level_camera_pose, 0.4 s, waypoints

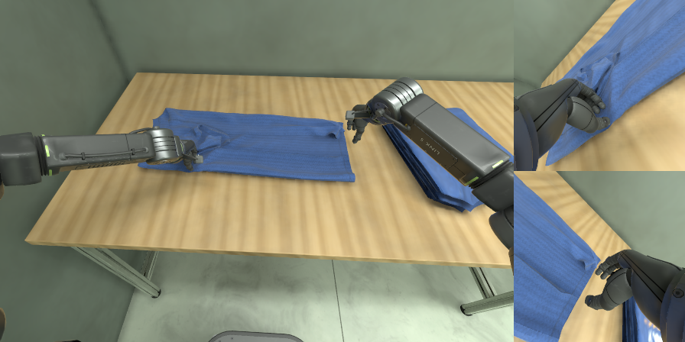R 269 468 504, 0 100 0, 6 0 100, 40, tips 12 13 104, 18 66 105, 4 66 105, -10 66 102, -23 68 92. L -195 559 468, 0 100 1, -5 1 -100, 15, tips 12 -26 104, 18 -53 105, 3 -53 106, -11 -53 102, -23 -55 92. Base. Head 3 52. Camera 575, 0 79 62, 100 0 0
R567617376500600500506500600040t500500500i500500500m500500500r500500500l500500500 L451640367500600501495501400015t500500500i500500500m500500500r500500500l500500500 B500500500 E500500

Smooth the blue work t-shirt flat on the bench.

L450640364501600500495500400014t500501500i501501500m500501499
